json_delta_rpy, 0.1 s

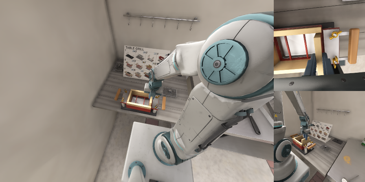R 345 124 159, 0 -1 -100, -3 -100 1, 13. Base. Camera -5 164 719, 56 11 -82, 19 -98 0

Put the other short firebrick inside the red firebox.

{"arm": {"position": {"x": 0.8, "y": -1.2, "z": -7.2}, "grip": 0.00}}
